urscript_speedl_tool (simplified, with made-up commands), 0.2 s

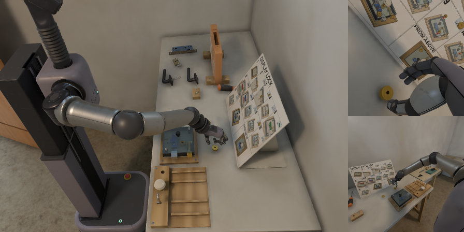R 93 926 761, 0 100 0, 100 0 -1, 38, tips 12 14 104, 20 64 105, 6 65 105, -9 34 55. Base. Camera 1778, -6 70 71, 100 9 0

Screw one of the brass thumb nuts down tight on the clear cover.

speedl(in_tool([0.003, 0.001, 0.072, 0.00, 0.00, 0.00]), a=5)
rq_move(135)
set_thumb([0.000, 0.000, 0.000])
set_index([0.000, 0.000, 0.000])
set_middle([0.000, 0.000, 0.000])
set_ring([0.000, 0.000, 0.000])
set_base([0.000, 0.000, 0.00])
